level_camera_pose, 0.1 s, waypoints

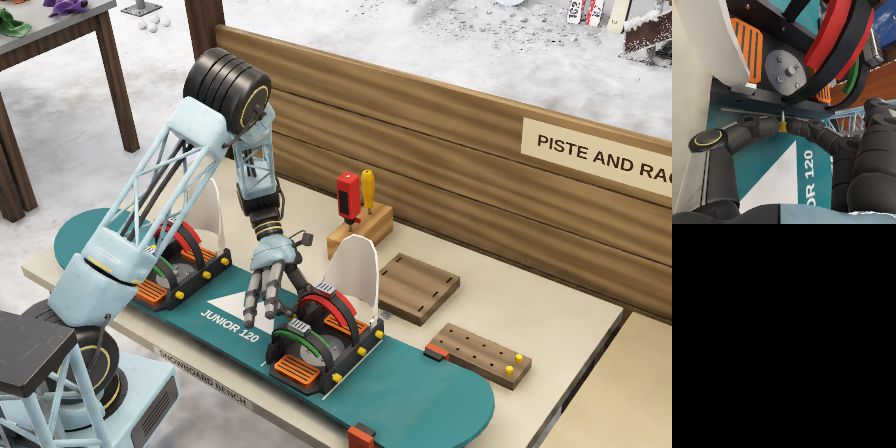R -161 1151 1296, 26 63 -73, -56 -52 -65, 7, tips 0 -18 158, 30 109 169, 0 13 161, -30 109 169. Base. Camera 1239, -4 58 81, 100 6 0
R460788574526563427444448435007t500500500i500500500m500500500r500500500 B500500500

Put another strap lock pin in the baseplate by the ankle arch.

R460788574526563427444448435000t500504498m500496498r500501499
